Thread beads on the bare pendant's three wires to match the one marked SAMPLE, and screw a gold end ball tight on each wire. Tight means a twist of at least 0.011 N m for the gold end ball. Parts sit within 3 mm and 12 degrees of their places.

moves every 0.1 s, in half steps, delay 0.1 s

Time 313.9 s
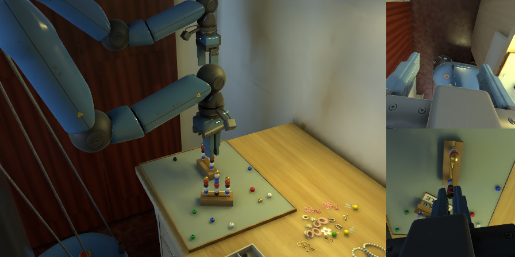C531 R507650462501600500588499547011e438604424 L508625561500600500537500407094e435583534

R500500500500608502500
R500500500500608500500
R500500500500608500500
R500500500500606500500
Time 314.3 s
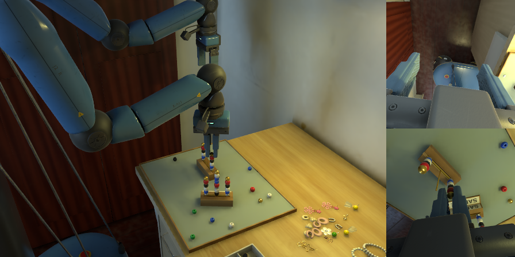C531 R507650462500600500597500476011e438604424 L508625561500600500537500407094e435583534

R500500500500606500500
R500500500500608500500
R500500500500608500500
R498500500500608500500
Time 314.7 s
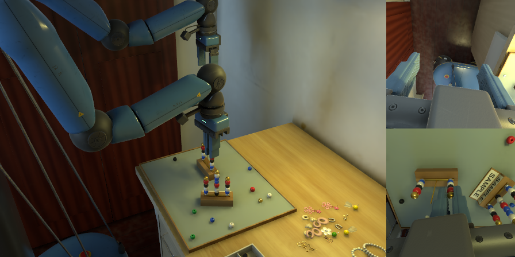C531 R507650462500600500549500413011e438604424 L508625561500600500537500407094e435583534

R498500500502608500500
R500500500502608500500
R500500500500608500500
R500500500500608500500
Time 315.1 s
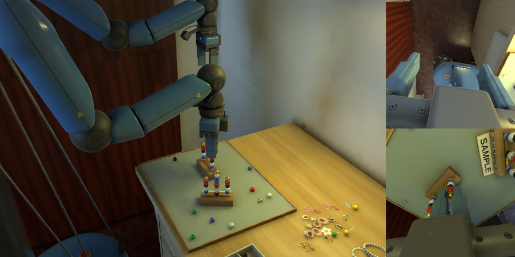C531 R507650462500600500468500405011e438604424 L508625561500600500537500407094e435583534

R500500500500608500500
R500500500500608500500
R500500500500606500500
R500500500502600500506
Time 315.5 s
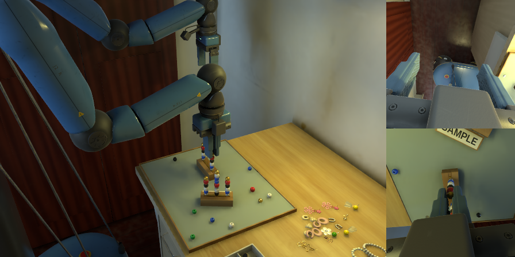C531 R507650462500600500405500469011e438604424 L508625561500600500537500407094e435583534

R500500500502562500500
R498500500500520500500
hold
R500500500500500500500
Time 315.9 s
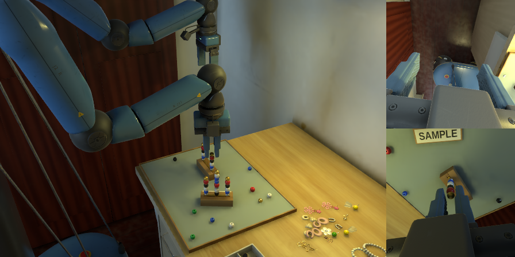C531 R507650462500600500400500497017e438604424 L508625561500600500537500407094e435583534

hold
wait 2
R500498500500484500500
R500498500500464500500
R500498500500436500500
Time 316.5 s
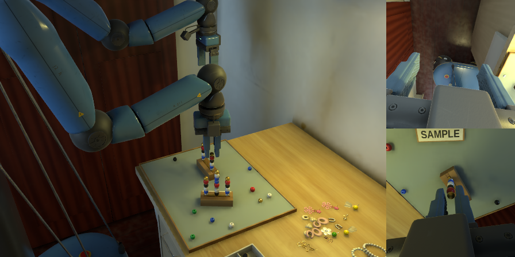C531 R507650462500600500401500483017e438604424 L508625561500600500537500407094e435583534

R500500500500408500500
R500500500500396500500
R498500500500396500500
R498500500500396500500
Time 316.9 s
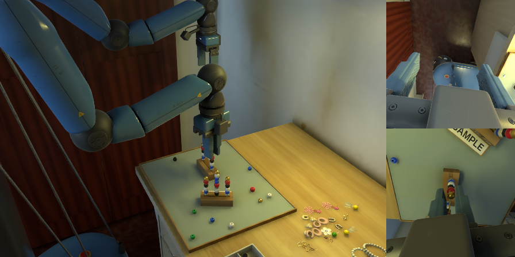C531 R507650462500600500431500427017e438604424 L508625561500600500537500407094e435583534

R500500500500396500500
R500498500500396500500
R500498500500394500500
R500500500500394500500
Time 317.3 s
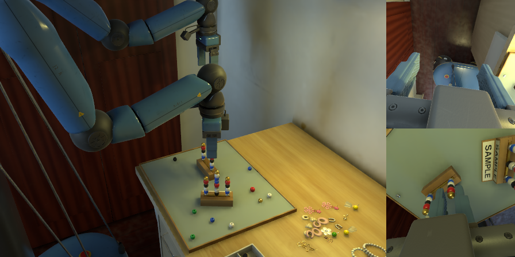C531 R507650462500600500505500400017e438604424 L508625561500600500537500407094e435583534

R500500500500396500500
R500500498500396500500
R498500498500396500500
R498500500500396500500
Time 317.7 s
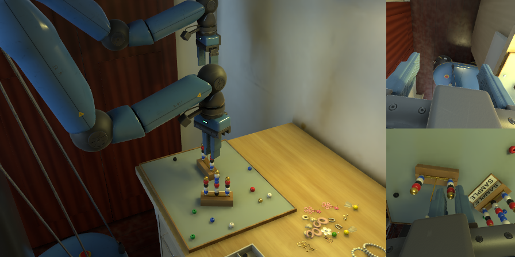C531 R507650462500600500576500435017e438604424 L508625561500600500537500407094e435583534

R500498500500396500500
R500498500500394500500
R500500500500394500500
R500500500500396500500
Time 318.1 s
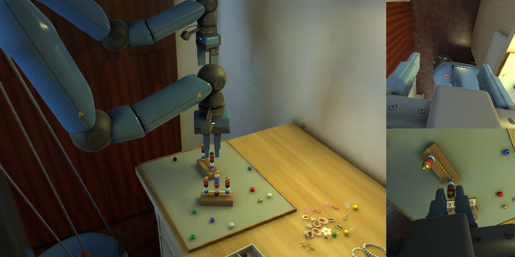C531 R507650462500600500600500510017e438604424 L508625561500600500537500407094e435583534

R500498500500396498500
R500498500500396498500
R498500500500396500500
R498500500500394500500
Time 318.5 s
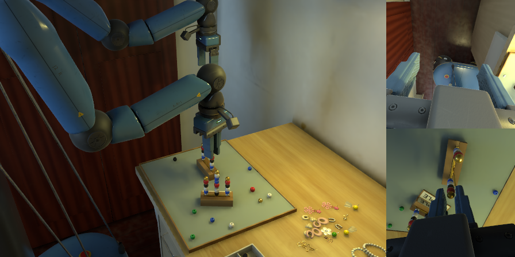C531 R507650462501600500562500578017e438604424 L508625561500600500537500407094e435583534

R500500500500394500500
R500500500500396500500
R500500500500404500500
R500498500500440500500
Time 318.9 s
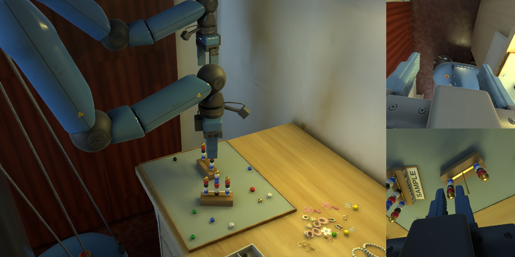C531 R507650462500600500487500599017e438604424 L508625561500600500537500407094e435583534

R500498500500480500500
hold
R500500500500500500492
hold
hold
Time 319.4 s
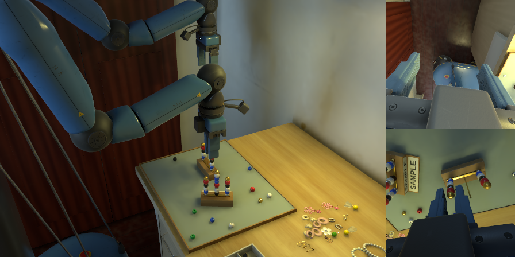C531 R507650462500600500470500595017e438604424 L508625561500600500537500407094e435583534

hold
hold
hold
R498502500500516500500
R498502500500536500500
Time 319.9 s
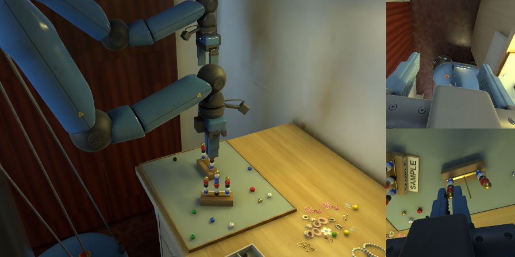C531 R507650462500600500471500596011e438604424 L508625561500600500537500407094e435583534

R498502500500564500500
R500502500500590500500
R500502500500602500500
R500502500500604500500
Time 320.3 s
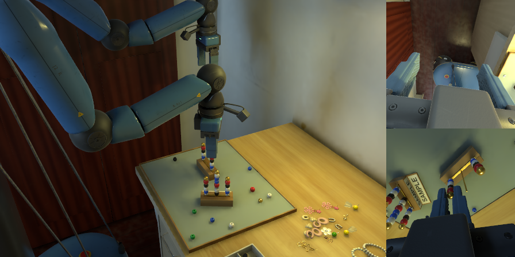C531 R507650462500600500535500594011e438604424 L508625561500600500537500407094e435583534

R498502500500602500500
R498502500500602500500
R500502500502604500500
R500502500502604500500
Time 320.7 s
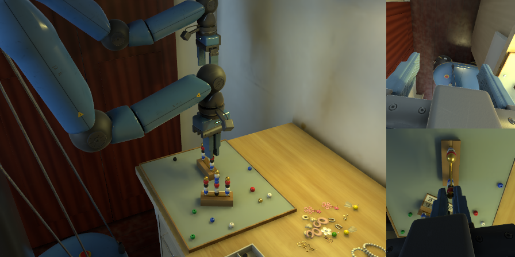C531 R507650462501600500587499550011e438604424 L508625561500600500537500407094e435583534

R498502500500604502500
R498502500500604502500
R500502500500604500500
R500502500500604500500
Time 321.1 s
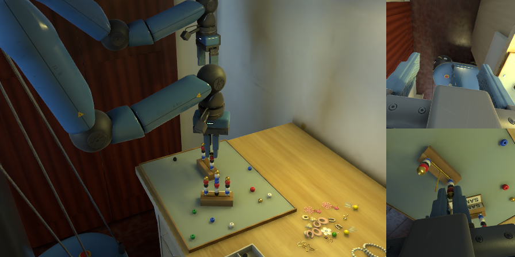C531 R507650462500600500596500473011e438604424 L508625561500600500537500407094e435583534

R500500500500602500500
R500500500500602500500
R500500500500602500500
R500500500502602500500
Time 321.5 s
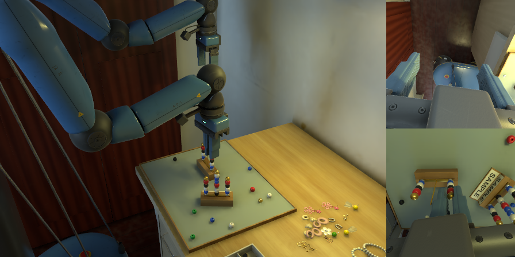C531 R507650462501600500548500412012e438604424 L508625561500600500537500407094e435583534

R498500500502602500500
R498500500500604500500
R500500500500604502500
R500500500500602500500
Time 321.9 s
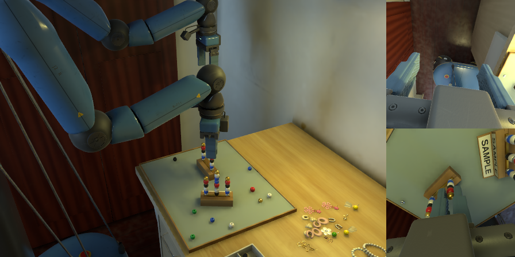C531 R507650462500600500472500404012e438604424 L508625561500600500537500407094e435583534

R500500500500602500500
R500498500500604500500
R500498500500604500500
R500500500500596500500
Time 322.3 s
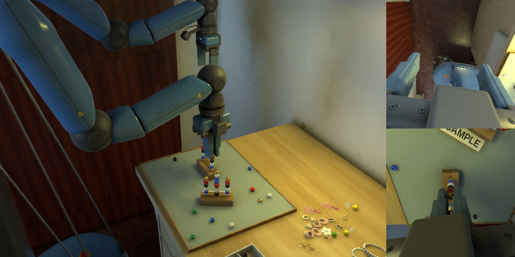C531 R507650462500600500412500453012e438604424 L508625561500600500537500407094e435583534

R500500500500558500500
R498500500500520500500
hold
hold
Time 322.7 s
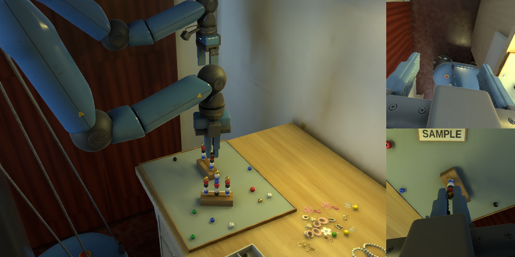C531 R507650462500600500401500488011e438604424 L508625561500600500537500407094e435583534

R500500500500498500506
hold
hold
hold
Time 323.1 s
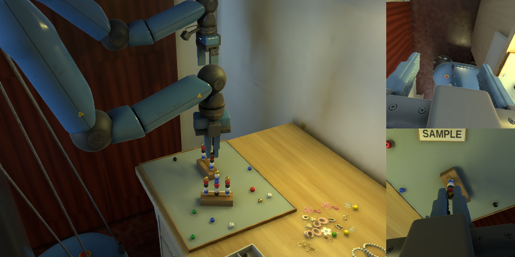C531 R507650462500600500401500487011e438604424 L508625561500600500537500407094e435583534

hold
hold
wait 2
R500472500
R500448500500494500500
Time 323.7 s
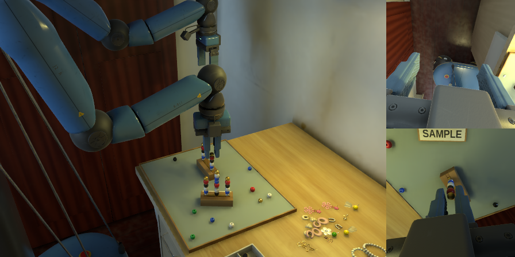C531 R507650462500600500401500487017e438604424 L508625561500600500537500407094e435583534

R500462500500458500500
R500488500500420500500
R500498500500406500500
R500500500500402500500
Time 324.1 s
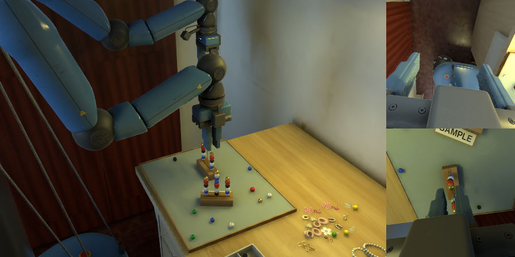C531 R507643462500600500414500449017e439604425 L508625561500600500537500407094e435583534

R500500500500402500500
R498500500500402500500
R498500500500402500500
R500500500500402500500
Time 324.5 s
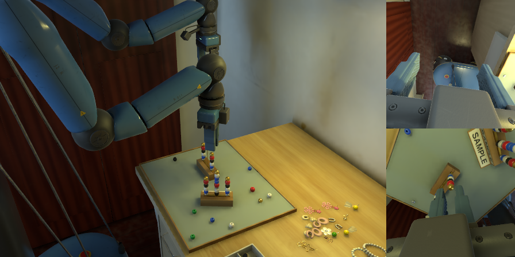C531 R507643462500600500473500404017e439604425 L508625561500600500537500407094e435583534

R500498500500402500500
R500498500500402500500
R500500500500402500500
R500500500500402500500
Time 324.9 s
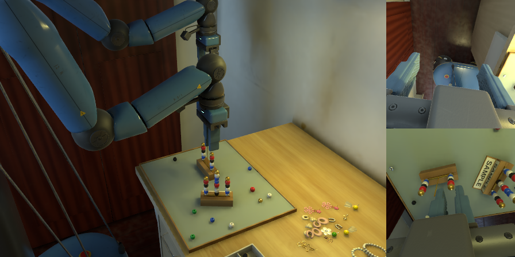C531 R507643462500600500555500416017e439604425 L508625561500600500537500407094e435583534

R500498500500402500500
R498498500500406500503
R490492508500428500500
R475486517500452500500
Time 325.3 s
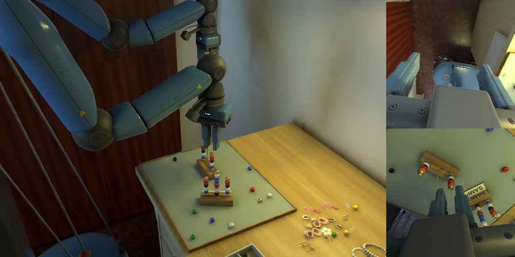C531 R507643462500600500595500468017e439604425 L508625561500600500537500407094e435583534

R455496532500462500500
R438514546500466500500
R434538550500466500500
R436556548500466500500
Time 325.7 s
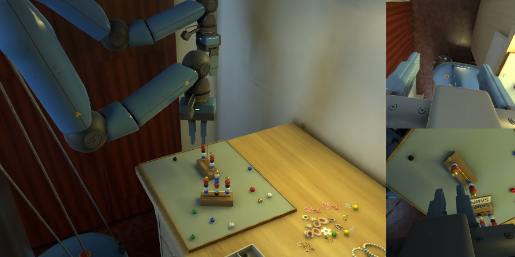C531 R496644470500600500600500493020e434605425 L508625561500600500537500407094e435583534

R438568544500464500500
R442568542500464500500
R453554534502466500500
R465538525502466500500
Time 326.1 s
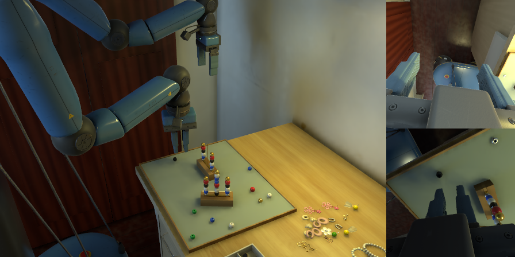C531 R483659480500600499598500521020e427606424 L508625561500600500537500407094e435583534

R479522515500470500500
R492510508500476500500
R498502504502486500500
hold
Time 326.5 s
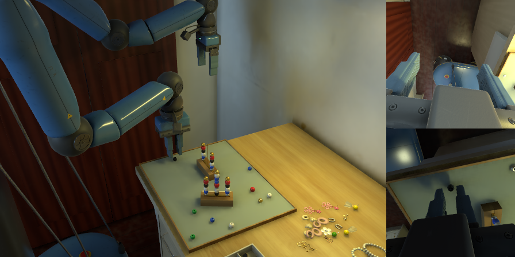C531 R479663483500600500591500541020e426607423 L508625561500600500537500407094e435583534

hold
hold
R500514498
R500526498
R500524500
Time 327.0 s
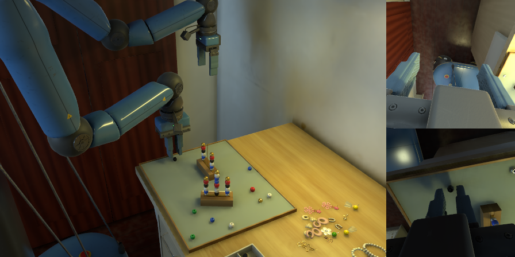C531 R479664483500600500591500541020e426607423 L508625561500600500537500407094e435583534

R500518500
R500512500
R498506500
R500502500
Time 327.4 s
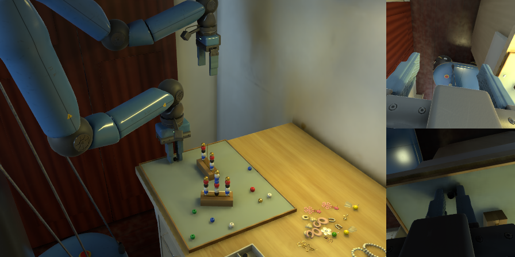C531 R479669483500600500591500541020e426607423 L508625561500600500537500407094e435583534

hold
hold
R500500500500500500489
hold
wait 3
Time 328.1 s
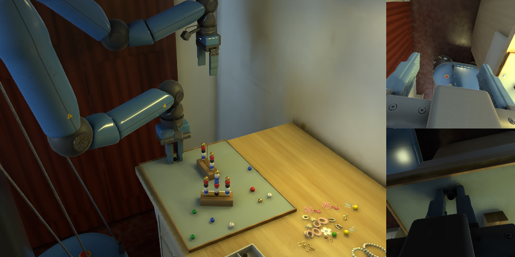C531 R479669483500600500591500541018e426607423 L508625561500600500537500407094e435583534

hold
R500496500
R500484500500500500497
R502466496
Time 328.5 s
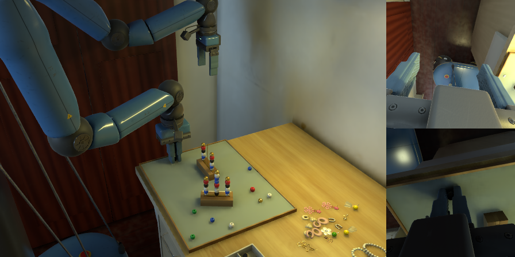C531 R479669483500600500591500541011e426607423 L508625561500600500537500407094e435583534

R514444489
R531428481
R549426472
R559430466
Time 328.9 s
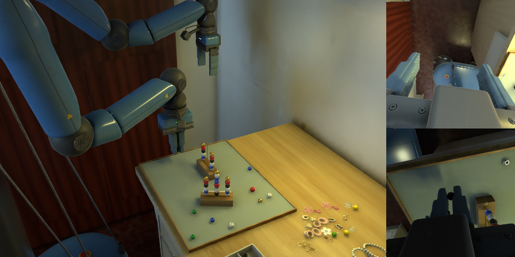C531 R483657481500600501591499541011e427607423 L508625561500600500537500407094e435583534

R563440462
R563448462
R553462468
R541474475
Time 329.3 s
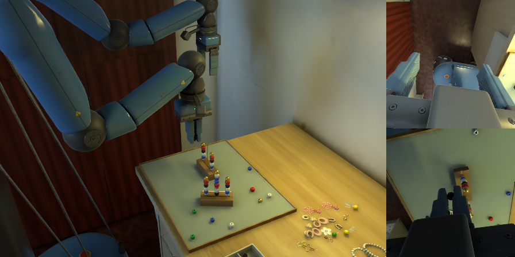C531 R497643472500600501591500541011e434605426 L508625561500600500537500407094e435583534

R531484483
R518490489
R510496492
hold
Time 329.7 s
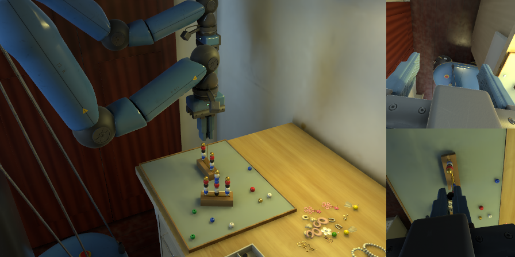C531 R504639468500600500591500541011e439604427 L508625561500600500537500407094e435583534

hold
R500500500
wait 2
R500512500
R500524500
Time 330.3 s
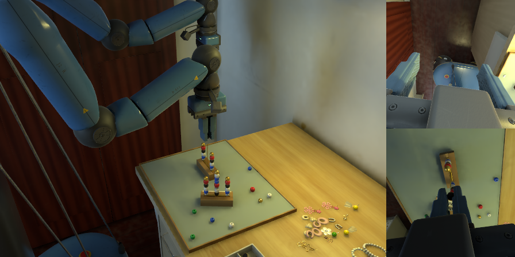C531 R505640468500600500591500541011e439604427 L508625561500600500537500407094e435583534

R498522500
R498514500
R500516500
R500522500
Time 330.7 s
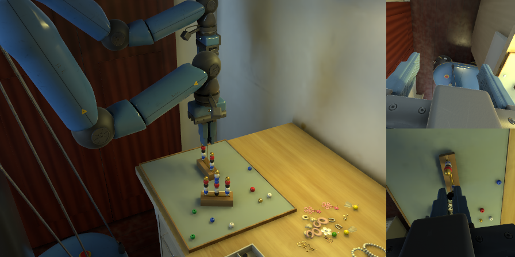C531 R504644468500600500591500541011e438604426 L508625561500600500537500407094e435583534

R500532500
R500540500
R498544500
R498544500
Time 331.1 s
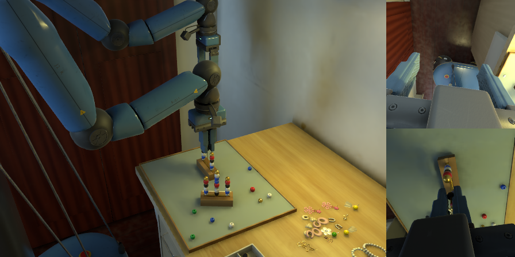C531 R504652468500600500591500541011e437604426 L508625561500600500537500407094e435583534

R500544500
R500542500
R500528498
R500512498500500500509
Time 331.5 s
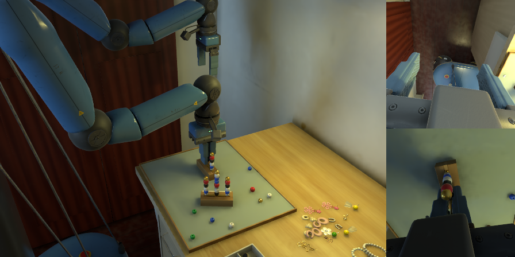C531 R505661468500600500591500541011e437604425 L508625561500600500537500407094e435583534

hold
hold
hold
hold
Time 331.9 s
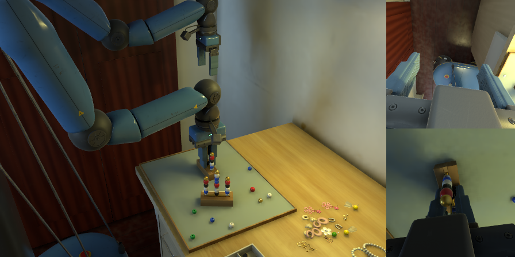C531 R505663468500600500591500541020e437604425 L508625561500600500537500407094e435583534

hold
R498474500
R498450500
R500442500
R500442500
